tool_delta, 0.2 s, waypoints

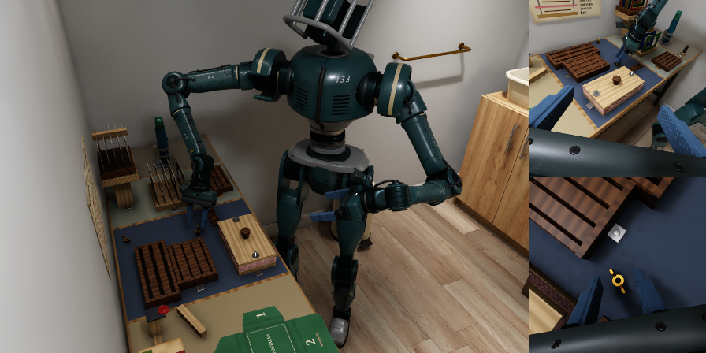R -243 935 1135, -14 91 -38, -95 -1 32, 42. L 157 716 942, -82 42 38, 44 5 89, 110. Base. Camera 980, 0 55 84, 100 1 0

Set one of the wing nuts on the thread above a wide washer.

R493499518500500500491 L500500500 B500500500
